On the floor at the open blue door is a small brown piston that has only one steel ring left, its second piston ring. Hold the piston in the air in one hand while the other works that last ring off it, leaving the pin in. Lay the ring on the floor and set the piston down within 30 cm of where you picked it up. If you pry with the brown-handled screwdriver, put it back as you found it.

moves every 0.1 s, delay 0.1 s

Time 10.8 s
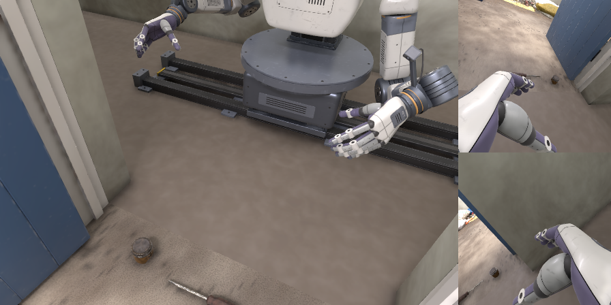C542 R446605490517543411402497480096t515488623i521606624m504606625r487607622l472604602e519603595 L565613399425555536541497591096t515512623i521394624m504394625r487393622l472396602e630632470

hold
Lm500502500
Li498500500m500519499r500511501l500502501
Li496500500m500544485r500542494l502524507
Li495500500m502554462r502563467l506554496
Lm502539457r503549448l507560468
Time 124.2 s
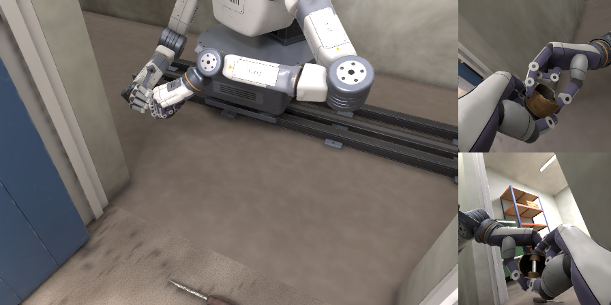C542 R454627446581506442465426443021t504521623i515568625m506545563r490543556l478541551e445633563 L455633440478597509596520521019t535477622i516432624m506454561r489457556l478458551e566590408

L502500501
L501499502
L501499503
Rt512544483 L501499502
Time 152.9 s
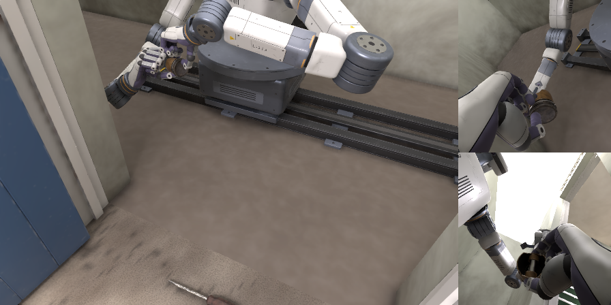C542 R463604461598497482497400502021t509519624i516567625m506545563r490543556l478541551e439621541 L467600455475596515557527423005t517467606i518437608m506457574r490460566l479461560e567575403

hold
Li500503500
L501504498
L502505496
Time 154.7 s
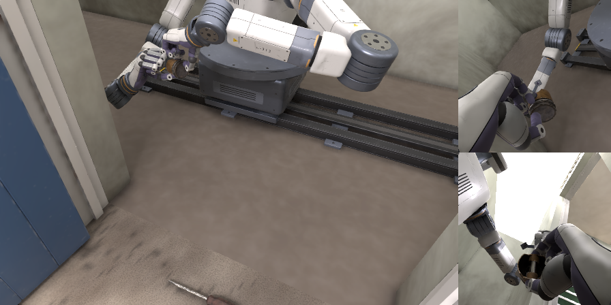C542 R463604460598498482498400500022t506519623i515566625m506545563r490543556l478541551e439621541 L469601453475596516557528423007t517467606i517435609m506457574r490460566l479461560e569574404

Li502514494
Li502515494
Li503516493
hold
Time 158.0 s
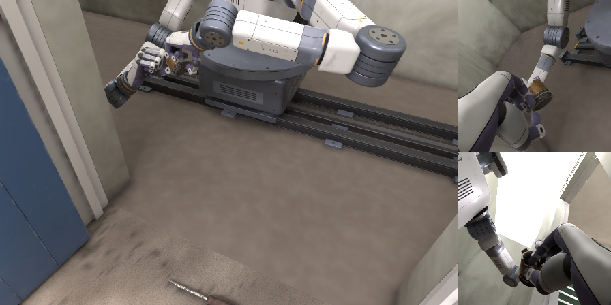C542 R462603461598496482497400502000t515532622i518549621m506545563r490543556l478541551e439621541 L471601449475596515557527423005t517467606i518439608m506457574r490460566l479461560e573572405

hold
Li497488504
hold
Li497489504
hold
L500500501i497490503
L501499500
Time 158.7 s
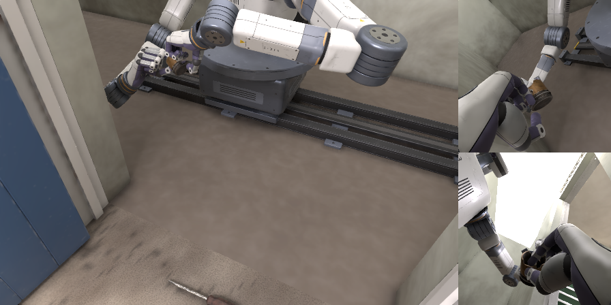C542 R462603461598496482497400503000t515533622i518549621m506545563r490543556l478541551e439621541 L471600449475596515557527423006t517467606i518437609m506457574r490460566l479461560e573571405

Ri505476484 L501499500
Li498492503
L500500501i498494503
hold
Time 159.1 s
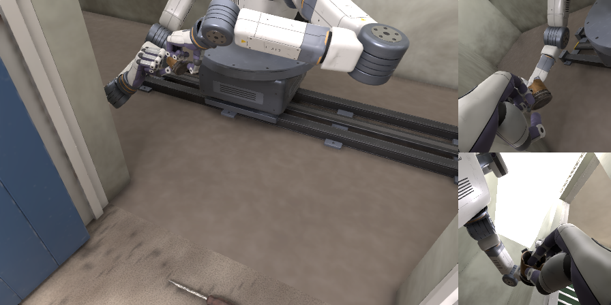C542 R462603461598496482497400503000t514533622i518549621m506545563r490543556l478541551e439621541 L472600448475596515557527423007t517468606i517435609m506457574r490460566l479461560e574571405

Li498495502
Li498496501
L501499500i499496501
L502499499i499497501
L501499499i499498501
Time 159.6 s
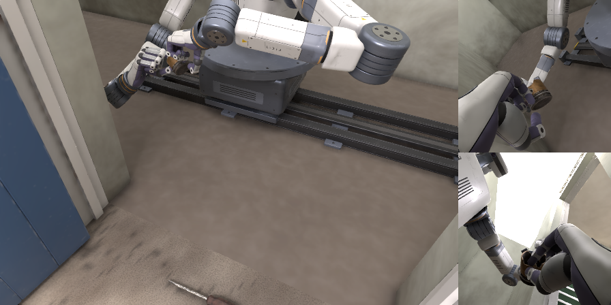C542 R462603461598496482497400503000t514533622i518549621m506545563r490543556l478541551e439621541 L472600448475596515557527423007t517467606i517435609m506457574r490460566l479461560e575571405

Rt507532484i505475482
Li499499500
Li499500500
hold
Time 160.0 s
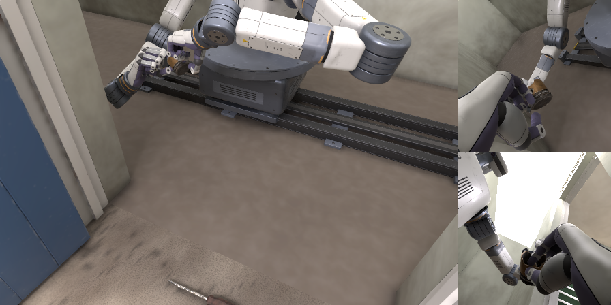C542 R462603461598496482497400502000t514534622i518549621m506545563r490543556l478541551e439621541 L472600448475596515557527423006t517467606i517436609m506457574r490460566l479461560e575570405

L501500499i500501500
L503500498
L503501498i500502499
L502500499
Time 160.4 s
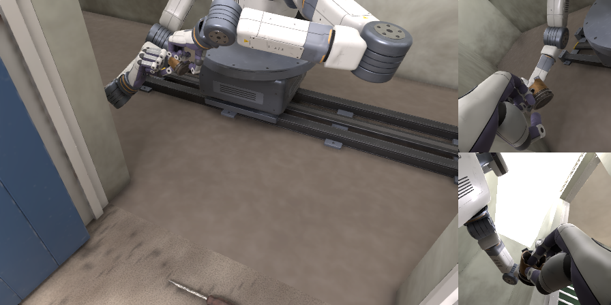C542 R463603461598497482497400502000t514534622i518549621m506545563r490543556l478541551e439621541 L473600448475596515557527423006t517467606i517436609m506457574r490460566l479461560e576570405

hold
Li500501499
hold
Rt508532485i506475482 Lt500499500
R500499500499501500500 L500500500501500502500t501497498i501504498m500500499l500500499
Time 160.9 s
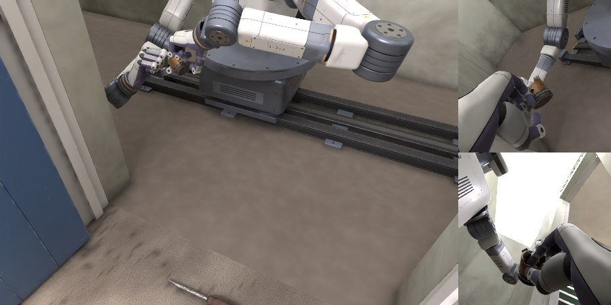C542 R463603461598497482497400502000t514534622i518549621m506545563r490543556l478541551e439621541 L473600447475596515557527423005t517467606i518438608m506457574r490460566l479461560e576569405

R500499501498502500500 L499499501501501504500t500498500i500503500m500499500l500500499
R499500501496503501500 L499497501501502506500t501496498i501505498m500500499r500499499
R499500502494504502500 L498496502501503508500t500501501i500499501m500500501r500499500l500500501
R499499502491506502500t504531485i506474481 L497496503500505509500t500497499i500504499m500500499r500500499l500500499
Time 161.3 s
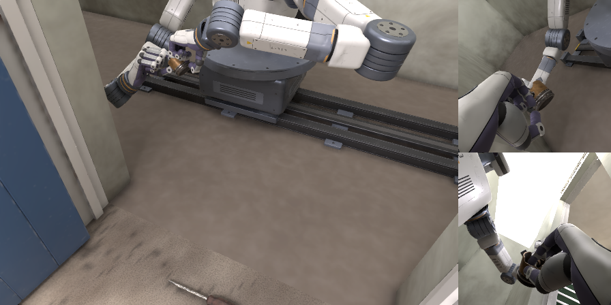C542 R463603461598497480498400505000t517534622i517550621m506545563r490543556l478541551e439622541 L473599448471594516555531422001t518465605i518442607m507456573r490460566l479461559e577569406

R499500503490507502500 L496495504499506509500t499501501i499499501m500500501r500500501l500500501
R498500503489508503500 L496495504498508510500i500499501
R498500503487508503500 L496494504498509510500t500502501l500500501
R498500503486509503500 L496494505497510510500
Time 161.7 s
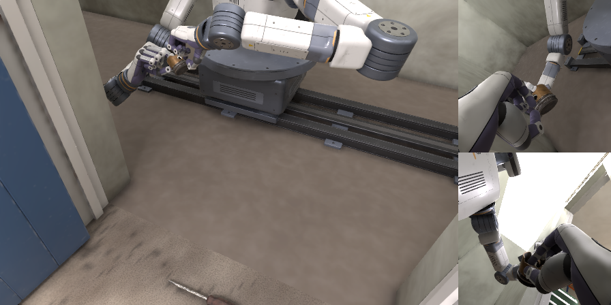C542 R462603461596497471502402519000t517534622i518550621m506545563r490543556l478541551e440623543 L471597449460590518544536418000t517464606i518442607m507457574r490460566l479461560e578569406

R499499503486509503500 L496495505496510509500
R498499503486510504500 L495496506495511509500
R498500503485510503500 L495496506496512509500
R498500503485510503500e500503505 L495497506496513508500
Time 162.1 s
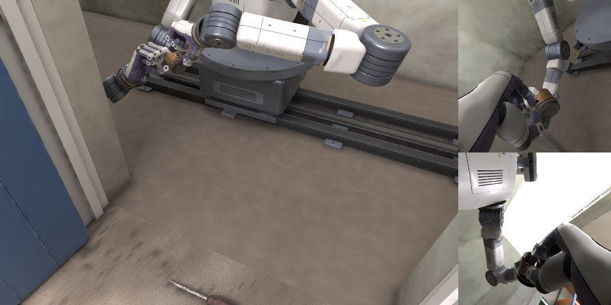C542 R461603462591494459511408537000t517534622i518550621m506545563r490543556l478541551e441624544 L469595451451585520526536410001t518465606i518441608m507457574r490460566l479461560e575572405

R499500502485510503500 L495498506496513508500e485509497
R498500502487510504500 L495498505497512507500
R499500502487509503500t503530485i506473480 L496498505498512506500
R498501502488508503500 L496499505499511505500
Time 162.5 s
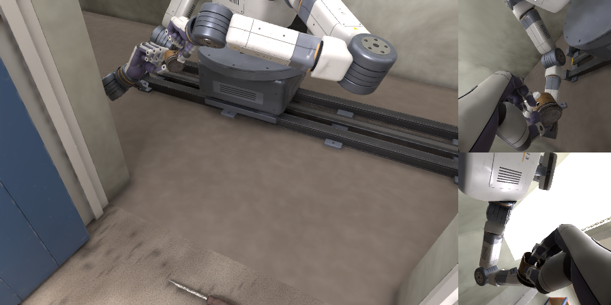C542 R460603463585488448521418553000t517534622i518550621m506545563r490543556l478541551e441625546 L467593454446580525505533406002t518465606i518441608m507457574r490460566l479461560e569577404

R499500501489507502500 L497500505499510505500
R499499501491506502500 L497500504499509504500
R500500500493505502500 L498500503499508503500
R499500500495504501500 L498500502500506502500
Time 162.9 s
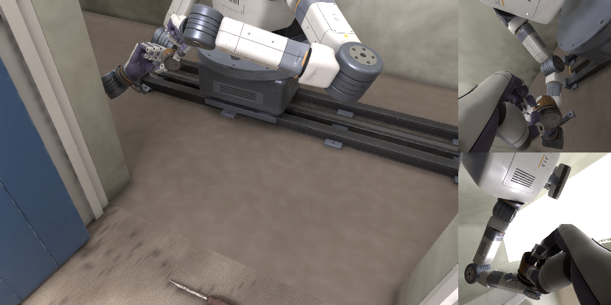C542 R459603463579483442530428562000t516534622i518550621m506545563r490543556l478541551e443627547 L465593456444577532489531406002t518465606i518441608m507457574r490460566l479461560e563581404

R499500500497503501500 L499501501501504501500
hold
R500500500499500500500
hold
